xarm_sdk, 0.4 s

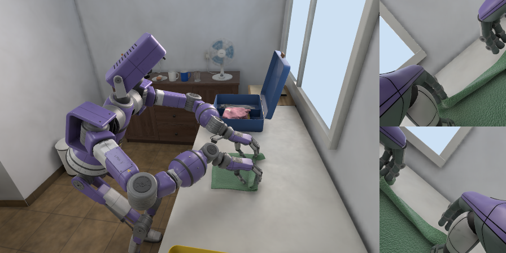R 673 -89 35, 39 0 -92, 91 16 38, 37, tips 15 20 125, 21 73 126, 4 72 125, -12 70 122. L 669 76 33, 38 0 -93, -92 13 -37, 39, tips 15 -19 124, 21 -74 126, 4 -73 125, -13 -71 122. Base. Camera 631 -801 690, -24 84 -49, 97 23 -7
right.set_servo_cartesian([672.8, -89.0, 34.8, 157.5, 3.3, 98.4])
right.set_gripper_position(331)
right.move_thumb(15.2, 19.7, 124.6)
right.move_index(21.0, 72.5, 125.8)
right.move_middle(3.9, 71.7, 125.1)
right.move_ring(-12.5, 70.1, 121.9)
left.set_servo_cartesian([669.0, 76.2, 33.5, -158.0, 3.0, -96.6])
left.set_gripper_position(346)
left.move_thumb(15.1, -19.4, 124.2)
left.move_index(21.0, -74.4, 125.5)
left.move_middle(4.0, -72.6, 125.2)
left.move_ring(-12.6, -71.4, 121.9)
base.move(0.0, 0.0, 0.0)

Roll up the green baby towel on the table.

right.set_servo_cartesian([669.6, -88.6, 33.1, 161.4, 2.4, 98.5])
right.set_gripper_position(348)
right.move_thumb(15.0, 19.2, 124.4)
right.move_index(21.0, 73.5, 125.8)
right.move_middle(3.8, 74.3, 125.3)
right.move_ring(-12.3, 74.0, 121.2)
left.set_servo_cartesian([665.9, 76.4, 32.8, -161.7, 2.5, -96.8])
left.set_gripper_position(376)
left.move_thumb(15.1, -19.7, 124.3)
left.move_index(20.4, -78.1, 123.7)
left.move_middle(3.9, -74.8, 125.2)
left.move_ring(-12.1, -74.5, 121.3)
